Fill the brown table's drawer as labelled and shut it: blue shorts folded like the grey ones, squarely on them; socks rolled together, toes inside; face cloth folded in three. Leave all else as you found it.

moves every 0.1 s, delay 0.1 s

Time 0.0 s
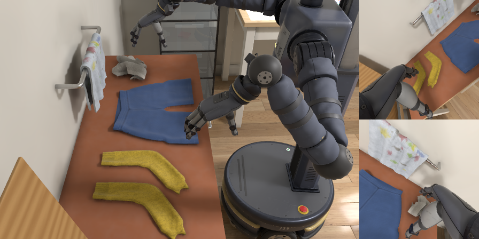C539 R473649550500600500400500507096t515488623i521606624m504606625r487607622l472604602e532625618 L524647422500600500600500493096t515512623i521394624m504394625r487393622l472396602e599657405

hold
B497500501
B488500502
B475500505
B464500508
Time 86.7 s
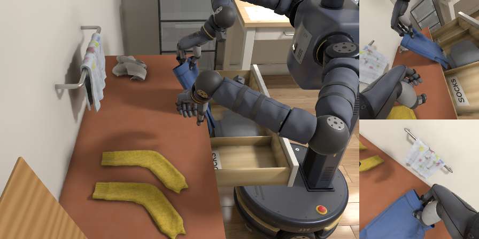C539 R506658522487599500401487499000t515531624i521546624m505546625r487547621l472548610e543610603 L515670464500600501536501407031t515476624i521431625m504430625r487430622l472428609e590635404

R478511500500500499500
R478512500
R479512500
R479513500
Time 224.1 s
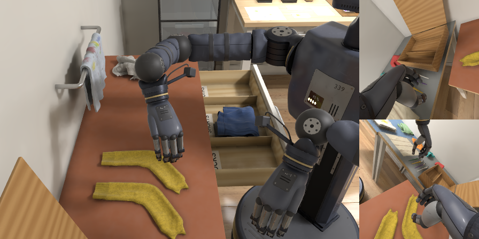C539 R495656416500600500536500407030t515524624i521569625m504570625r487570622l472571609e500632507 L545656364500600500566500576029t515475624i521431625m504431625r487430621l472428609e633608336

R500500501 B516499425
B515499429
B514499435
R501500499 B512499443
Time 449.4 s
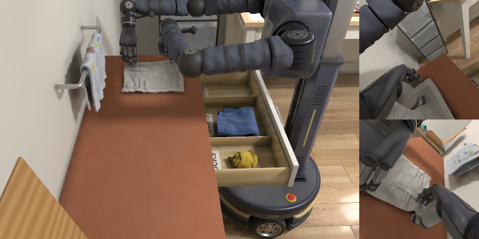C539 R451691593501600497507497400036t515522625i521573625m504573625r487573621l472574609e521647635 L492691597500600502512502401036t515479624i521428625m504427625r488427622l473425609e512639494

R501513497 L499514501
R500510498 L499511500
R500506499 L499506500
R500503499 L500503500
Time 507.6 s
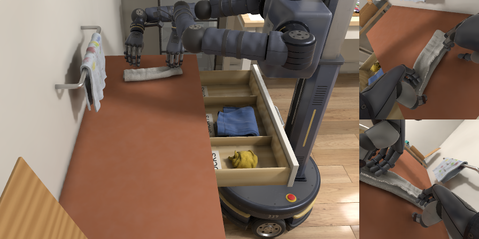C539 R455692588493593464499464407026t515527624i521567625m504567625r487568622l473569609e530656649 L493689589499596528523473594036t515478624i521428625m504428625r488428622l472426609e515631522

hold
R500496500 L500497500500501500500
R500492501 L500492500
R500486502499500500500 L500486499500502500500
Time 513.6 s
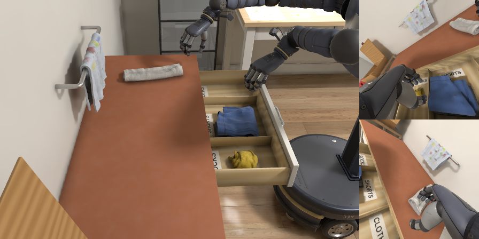C539 R517676584487598489423483439060t515509624i521584625m504584625r487585622l472587609e608639650 L571675516484598494591517538036t515478624i521428625m504428625r488428622l472426609e613603456

R485507497502511498500 L490506458499512507500e535511453
R485508497502511498500 L490506458499512508500
R486509496501511497500 L491507457499513508500e546526454
R486510495501511497500 L491507457499513507500e550530457
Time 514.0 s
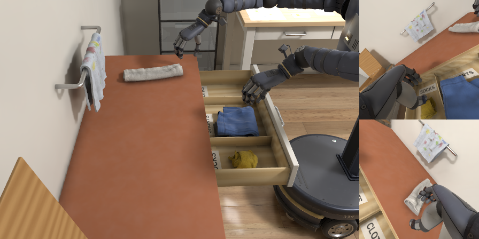C539 R510679583489599493413487453060t515509624i521584625m504584625r487585622l472587609e603638643 L566677497472596496594528520036t515478624i521428625m504428625r488428622l472426609e628608435

R487510495502511498500 L491507457499512507500e551527464
R488511496502511498500 L491507458499512507500e549527473
R489511498501510498500 L491507461499511507500e545523479
R491508498501507499500 L494505471499508506500
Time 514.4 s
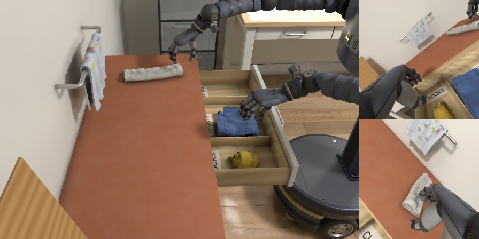C539 R504685581493600497405492469060t515509624i521584625m504584625r487585622l472587609e599638632 L562681476461592501592539499036t515478624i521428625m504428625r488428622l472426609e655623418

R494504498501504499500 L496503482499505504500
R498502500 L498501492
R500501500500501500500
hold
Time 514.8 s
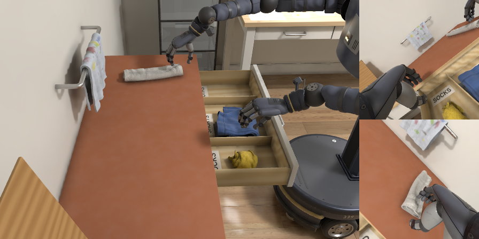C539 R503686581494600498404493473060t515509624i521584625m504584625r487585622l472587609e598638629 L560682472458591502590542495036t515478624i521428625m504428625r488428622l472426609e660625416

R500500500
hold
R500501500
R500503501
R501506501
R501509501
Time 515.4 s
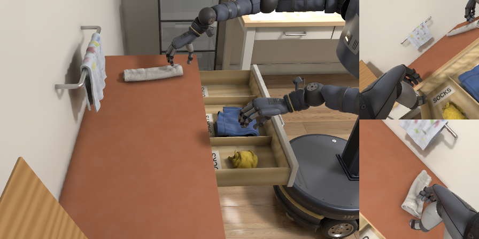C539 R503687581494600498404493473060t515509624i521584625m504584625r487585622l472587609e598639629 L560681472458591502590542495036t515478624i521428625m504428625r488428622l472426609e660625416

R501510501500500499500e500501499
R502510501
R502509501
R501510502
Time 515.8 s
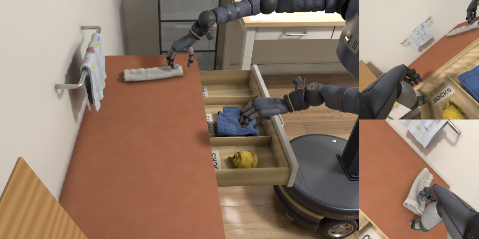C539 R503691581494600498404494473060t515509624i521584625m504584625r487585622l472587609e599640629 L560681472458591502590542495036t515478624i521428625m504428625r488428622l472426609e659625416

R500507502
R501504501501500499500
R501502500
R500501500500500500500
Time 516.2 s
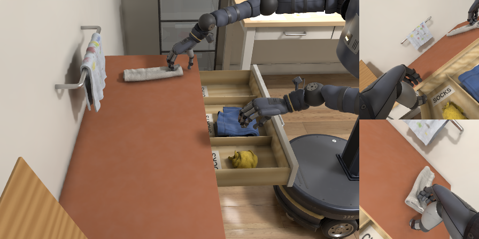C539 R504694582495600498404495473060t515509624i521584625m504584625r487585622l472587609e599641629 L560681472458591502591542495036t515478624i521428625m504428625r488428622l472426609e659625416

Rm500500501
hold
R501501500
R503501501
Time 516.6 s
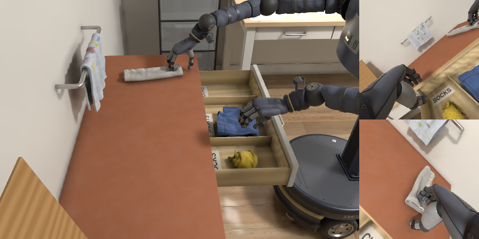C539 R504694582495600498404494473060t515509624i521585625m504584625r487585622l472587609e599641629 L560681472458591502590542495036t515478624i521428625m504428625r488428622l472426609e659625416

R506502502m499500500
R509502502500501499500
R511501502500502499500
R512501502500503500500i501498501
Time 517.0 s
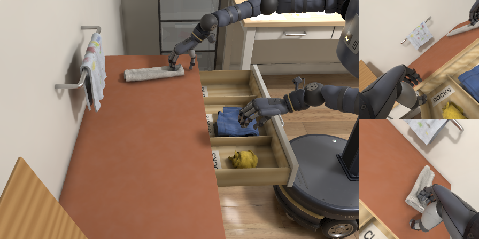C539 R506694582495600498404495474061t515509624i521585625m504585626r487585622l472587609e600641632 L560681472458591502590542495036t515478624i521428625m504428625r488428622l472426609e659625416

R513501502500503500500m500499500
R513501502500503499500
R512501502500503499500
R512501502500503500500
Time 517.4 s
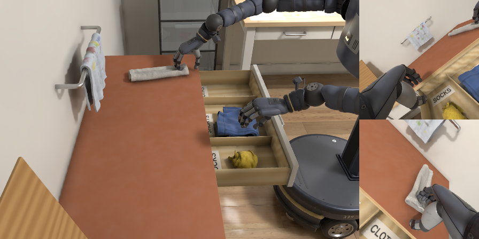C539 R511694583494600499403494478060t515509624i521584626m504585626r487585622l472587609e602641638 L561681472458591502590542495036t515478624i521428625m504428625r488428622l472426609e659625416

R512501502i500499499
R512501502500502499500e503495509
R512501502500503499500m501498499e503496508
R510501501500503500500
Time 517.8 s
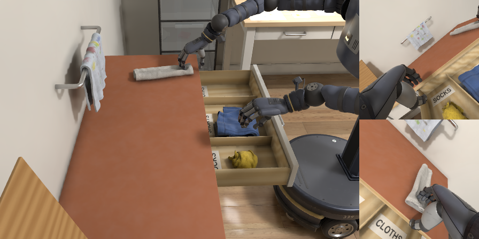C539 R516694584494600499402494482060t515509624i521584625m504585626r487585622l472587609e604641642 L560681472458591502590542495036t515478624i521428625m504428625r488428622l472426609e659625416

R508501500500502501500
Rm500499500
R501501500i499500500
hold
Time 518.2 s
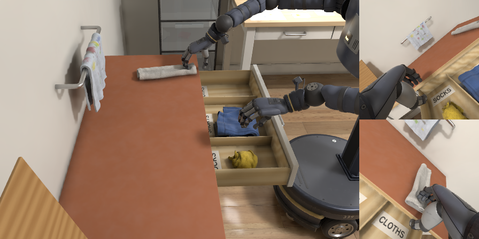C539 R520694584493600499401493485059t515509624i521584625m505584625r487585622l472587609e605641645 L561681472458591502590542495036t515478624i521428625m504428625r488428622l472426609e659625416

hold
R504502501499501503500
R507503500499501506500m500500501
R508503501499501506500
R508503500499501507500i500499501m499499501
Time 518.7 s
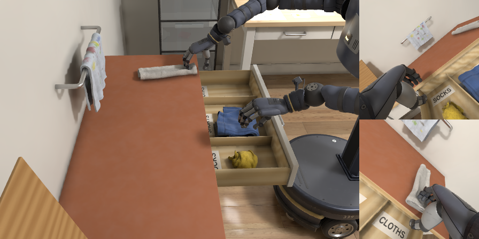C539 R521695584487599498402487486060t515509624i520584625m504585625r487585622l472587609e607643648 L561681472458591502590542495036t515478624i521428625m504428625r488428622l472426609e659625416

R508505500499502509500
R509506500499502511500
R510506500499501512500i501499500
R510506500498501513500
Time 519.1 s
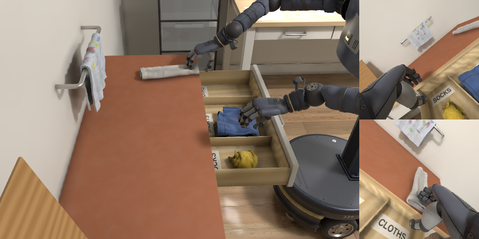C539 R524696584473596497405473488061t515509624i520585626m503585626r487585622l472587609e611648653 L560681472458591502590542495036t515478624i521428625m504428625r488428622l472426609e659624416

R509506500498501513500m501498499
R509506499499501513500m501497499e510515506
R509506499499502513500
R508505499498502513500i500498499
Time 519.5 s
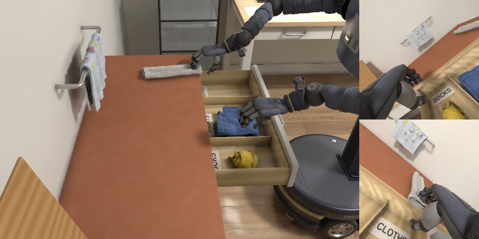C539 R527698584454589496412454491060t515509624i521585626m504585625r487585622l472587609e616655656 L560681472458591502591542495036t515478624i521428625m504428625r488428622l472426609e659625416

R508505500499501513500
R508506500499501512500
R507505500499501511500
R505504500499500510500
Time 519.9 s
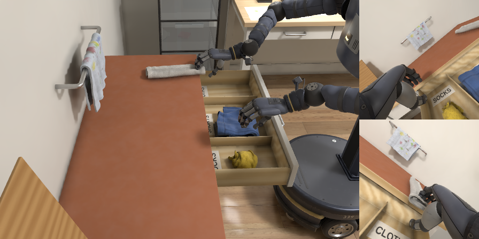C539 R530700584440580495420440493060t515509624i521584625m504584625r487585622l472587609e619661657 L560681472458591502590542495036t515478624i521428625m504428625r488428622l472426609e659625416

R503503500
Ri500499501
Rm499498500
hold
R500500500500500501500t500505500i500495500m500495500r500496500l500494500
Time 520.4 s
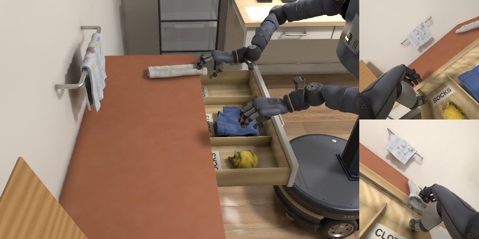C539 R531700584434574494426433494060t515509624i521584625m504584625r487585622l472587609e622665657 L560681472458591502590542495036t515478624i521428625m504428625r488428622l472426609e659625416

R499501500500500503500r500495500
R498501500500500505500t500505500m500495500r500495500l500494500
R498501500499500506500t500504500i500495500m500495500r500495500l500494500
R498501500499500507500t500504500i500495500m500495500r500495500l500494500e501505497
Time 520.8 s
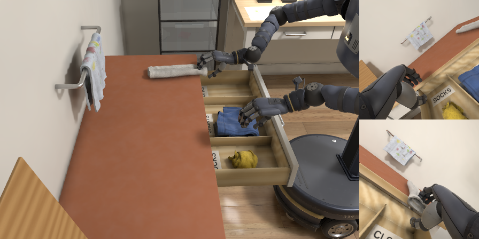C539 R531700584430571494429430494052t515514624i521581626m504581625r487581622l472581609e622666656 L561681472458591502590542495036t515478624i521428625m504428625r488428622l472426609e659625416

R498501500500500507500t500504500i500495500m500495500r500495500l500494500
R498501500500500507500t500504500i500495500m500495500r500494500l500494500
R499501499499500507500t500504500i500494500m500495500r500494500l500494500
R499501499499500506500t500504500i500494500m500495500r500494500l500494500
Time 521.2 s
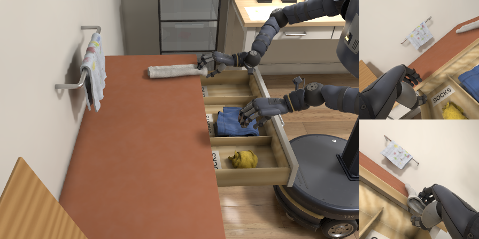C539 R530700584423564494437423494044t515518624i521577626m504577625r487575622l472574609e623668655 L561681472458591502590542495036t515478624i521428625m504428625r488428622l472426609e659625416

R499499500499500504500t500504500i500494500m500494500r500494499l500495500
R499499500t500504500i500493499m500494499r500494499l500495500
R499499500t500504500i500493499m500494499r500494500l500495500
R499498500t500504500i500493500m500494500r500495500l500495500
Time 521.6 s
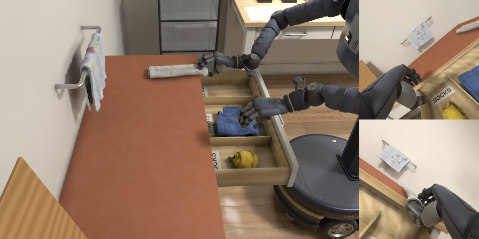C539 R529699584419559493442419495032t515523624i521570626m504571625r487568622l472566609e624670655 L561681472458591502590542495036t515478624i521428625m504428625r488428622l472426609e659625416

R499498500t500504500r500495500l500495500
R498498500t500504500i500495500m500495500r500494500l501495500
R498498500t500504500i500493499m500494499r500494500l501495500
R499498500t500505500i500493499m500494499r500494500l500495500
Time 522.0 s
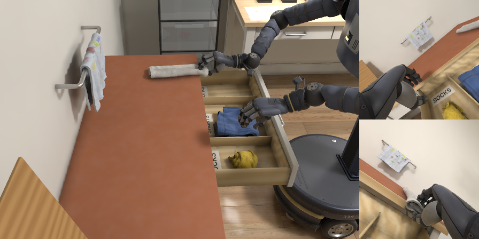C539 R529698584419559493442419495023t515528624i521565626m504566626r487562622l472560609e623670655 L561681472458591502590542495036t515478624i521428625m504428625r488428622l472426609e659625416

R499498500t500505500i500493500m500495500r500493499l500496500
R498498500t500505500i499494500m500495500r500494499l500496500
R498498500t500505500i499494500m500495500r500494500l500495500
R498498500t500505500i500493499m500495500r500494500l500495500
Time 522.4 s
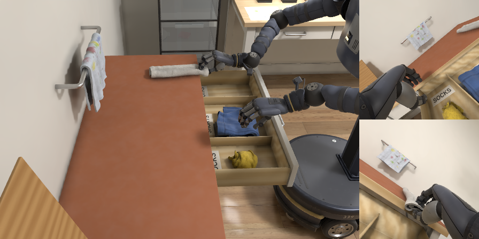C539 R528697583419559493442419495012t515533625i521559626m504560625r487555622l472555609e623669655 L561681472458591502590542495036t515478624i521428625m504428625r488428622l472426609e659625416

R498498501t500506500i500492499m500495500r500494500l500495500
R498498501t500506500i500492499m500494500r501494499
R498498500t500507499i500492498m500494499
R498498500t500503499i500496499m500493499
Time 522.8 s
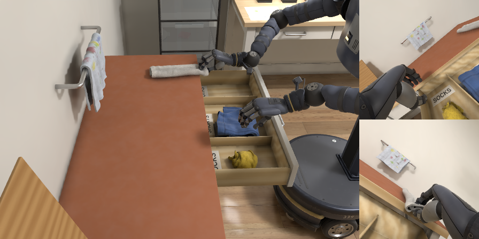C539 R528697584419559493442419495006t515535625i521556627m504556626r487550622l472549609e623669655 L561681472458591502590542495036t515478624i521428625m504428625r488428622l472426609e659625416

Rm500493499r500498500
Rm500492499
Rt501514496i499492497m501496497
Rt503530489i498484494m501493495
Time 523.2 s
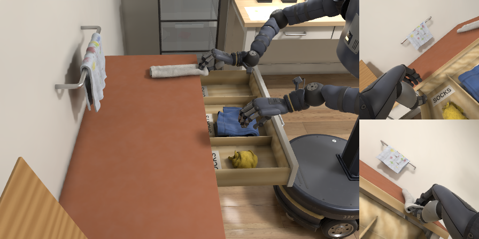C539 R527696583419559493442419495005t515533626i522554627m503552627r488547622l472549609e623669655 L561681472458591502590542495036t515478624i521428625m504428625r488428622l472426609e659625416

Rt505543479i497477489m502489493
Rt506545475i497474487m501486492
hold
hold
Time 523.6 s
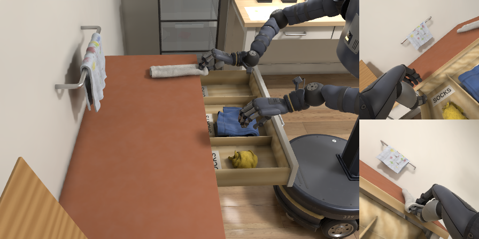C539 R527696584419559493442419495002t515537625i522554627m504554626r488547622l472549609e623669655 L561681472458591502590542495036t515478624i521428625m504428625r488428622l472426609e659625416

Rm504487493
hold
R502501500
R504501500
